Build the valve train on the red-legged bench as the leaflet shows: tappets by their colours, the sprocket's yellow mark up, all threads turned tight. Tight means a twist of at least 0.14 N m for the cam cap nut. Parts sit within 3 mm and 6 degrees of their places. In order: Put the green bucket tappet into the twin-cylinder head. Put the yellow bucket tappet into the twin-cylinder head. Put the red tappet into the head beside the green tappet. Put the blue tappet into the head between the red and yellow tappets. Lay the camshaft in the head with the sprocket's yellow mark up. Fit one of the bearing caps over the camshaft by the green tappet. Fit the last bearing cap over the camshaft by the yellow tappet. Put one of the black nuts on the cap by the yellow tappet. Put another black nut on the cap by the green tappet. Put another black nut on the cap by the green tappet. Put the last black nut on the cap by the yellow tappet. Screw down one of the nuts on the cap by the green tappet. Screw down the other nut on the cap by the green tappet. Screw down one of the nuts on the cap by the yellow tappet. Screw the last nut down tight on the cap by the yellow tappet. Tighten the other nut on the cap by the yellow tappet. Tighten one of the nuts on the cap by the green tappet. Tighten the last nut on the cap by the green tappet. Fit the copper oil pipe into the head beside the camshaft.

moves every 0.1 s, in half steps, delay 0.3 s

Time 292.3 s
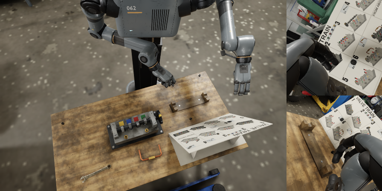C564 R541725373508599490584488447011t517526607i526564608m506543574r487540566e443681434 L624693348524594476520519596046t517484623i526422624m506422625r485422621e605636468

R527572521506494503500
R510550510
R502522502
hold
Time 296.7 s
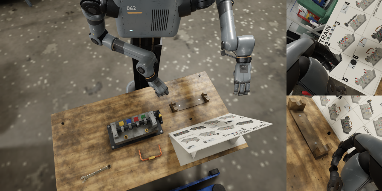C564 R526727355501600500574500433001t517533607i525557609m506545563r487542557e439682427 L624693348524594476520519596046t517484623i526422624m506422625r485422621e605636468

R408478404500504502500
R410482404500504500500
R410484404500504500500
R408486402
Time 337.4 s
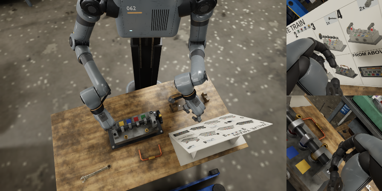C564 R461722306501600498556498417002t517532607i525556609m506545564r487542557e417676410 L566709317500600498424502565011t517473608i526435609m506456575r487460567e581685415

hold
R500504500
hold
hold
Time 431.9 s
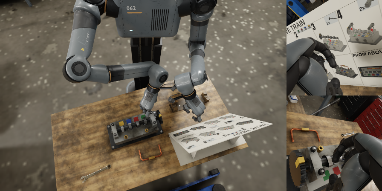C564 R512711324501600500447500415012t517527607i526567609m506543575r487540566e442632334 L566708317500600498424502565011t517473608i526435609m506456575r487460567e581684415

hold
R500500500
Rt500497504i500504505
Rt500487513i501516514
Rt500476516i502530515
Rt501470511i503530508
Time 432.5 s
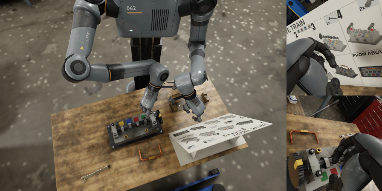C564 R512710324500600500447500415012t517527607i526567609m506543575r487540566e442631334 L566708317500600498424502565011t517473608i526435609m506456575r487460567e581684415

Rt500473502i502522500
hold
Rt500491498
hold
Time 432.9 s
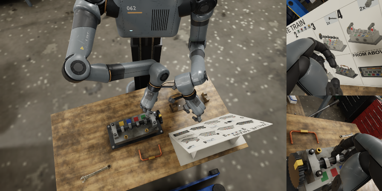C564 R512710324500600500447500415048t517504623i528595625m506543575r487540566e442631334 L566708317500600498424502565011t517473608i526435609m506456575r487460567e581684415

hold
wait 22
R496490479492498497500t500510502i499493501e495478495
R494480456485496493500t500516502i499487501e487468494
R491482427476492486500t500518502i499485501e474468497
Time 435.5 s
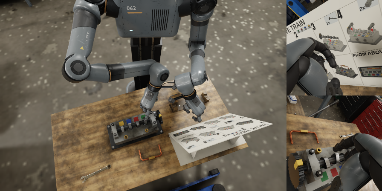C564 R512710324500600500447500415071t517487621i529605624m506543575r487540566e442631334 L566708317500600498424502565011t517473608i526435609m506456575r487460567e581684415

R487494406469488480500t500514500i499487500e461476503
R484506389472482477500t500513500i499487500e452482509
R481522383483478472500t500514500i499487500e447488515
R481538381497474471500t500515500i499488500e448494517
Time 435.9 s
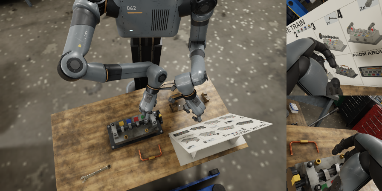C564 R511707312507599487450492414048t517503624i528591625m506543575r487540566e437625333 L566709317500600498424502565011t517473608i526435609m506456575r487460567e581685415

R482552387508470469500i499488500e458504517
R484568396518470469500t500507500i500495500
R485582404523474472500t500499500i500495500
R489592425522480478500t500501500i500497500
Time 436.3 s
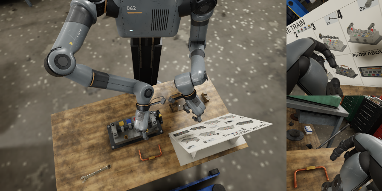C564 R508712287529594481463492407024t517519624i526576625m506543575r487540566e428624336 L566709317500600498424502565011t517473608i526435609m506456575r487460567e581685415

R492596444515486482500t500502499i500496499e542568506
R496584469508494489500t501515497i499485496m500500498r500500498e541564509
R499564486503498496500t500501500i500498500m500500501r500500501e532558514
R501536496t500510498i499491498m500500499r500500499
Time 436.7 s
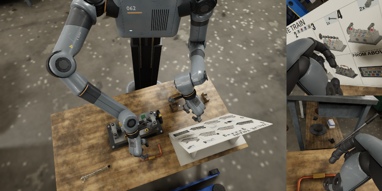C564 R506730270547588501480512403017t517522624i526569625m506543575r487540566e432634338 L566708317500600498424502565011t517473608i526435609m506456575r487460567e581685415

R500512500500500500500t499494501i500508502m500500501r500500501
hold
R500500500r500500501
R502504498t500497501
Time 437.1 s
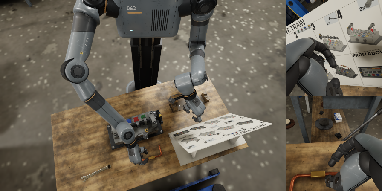C564 R506741266550587505483515403005t517531622i525561623m506544574r487540566e436642339 L566708317500600498424502565011t517473608i526435609m506456575r487460567e581684415

R507522493
R512540488500502500500
R518544491
R518536493
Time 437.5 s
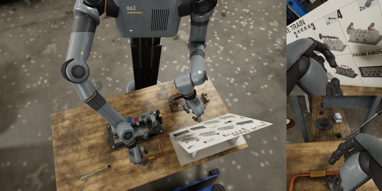C564 R506741266550587505483515403014t516525623i525568625m506543575r487540567e437642339 L566708317500600498424502565011t517473608i526435609m506456575r487460567e581684415

R513528496
R510522500
R506512501
hold
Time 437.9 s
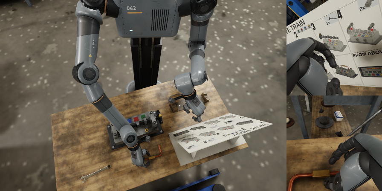C564 R509750264550587505482515403015t517524624i525568625m506543575r487540567e445650342 L566708317500600498424502565011t517473608i526435609m506456575r487460567e581684415

hold
Rt500504500i500499501
Rt500506500i500497501
R502504502t500506500i500497501
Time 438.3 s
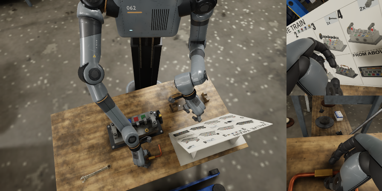C564 R510752264550587504482515403014t517524624i525567624m506543575r487540567e449653344 L566708317500600498424502565011t517473608i526435609m506456575r487460567e581684415

Rt500505500i499495500
Rt500505500i499493500
Rt500505500i499493500
Rt500505500i499493500
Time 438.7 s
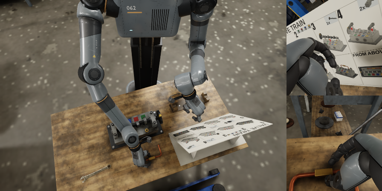C564 R510752264550587504482515403008t517530624i525565625m506543575r487540567e448653344 L566708317500600498424502565011t517473608i526435609m506456575r487460567e581684415

Rt500501500i499496499
Rt501506498i499491497m500500499r500500499
Rt502512496i499486494m500500497r500500497
Rt502517494i499483493
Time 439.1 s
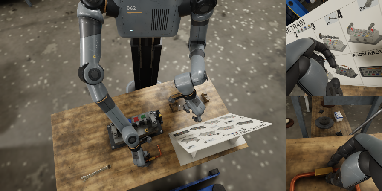C564 R510752264550587504482515403002t516533624i525560626m506543575r487540567e449653344 L566708317500600498424502565011t517473608i526435609m506456575r487460567e581684415

R501496504m500500497r500500497
R501484504m500500497r500500497
R500466500t503514496i499486495m500500497r500500497
R498458500t503509498i499491497m500500497r500500497
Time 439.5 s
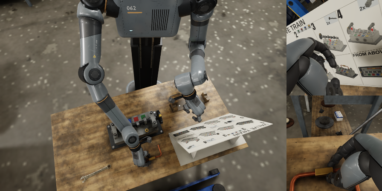C564 R510752264550587504482515403000t516534623i524558625m506544572r487540564e449653344 L566708317500600498424502565011t517473608i526435609m506456575r487460567e581684415

R498472502t504507498i499492497m500500497r500500497
R500490502t504508498i499491497m500500497
R502498500t503510497i499489496m500500497r500501498
Rt503512496i499488496m500500497r500501498
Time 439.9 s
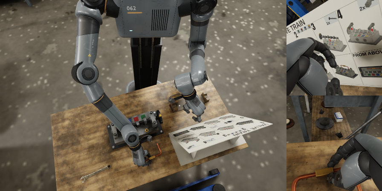C564 R510745264550587504482515403000t515534624i525559625m506544568r487540560e443647340 L566708317500600498424502565011t517473608i526435609m506456575r487460567e581684415

Rt503514496i499487495m500501498
Rt503515495i499485494r500501499
Rt503516495i499484494m500501499 Lt500501501i500498502
Rr500501499 Lt499507508i501490510m500499511
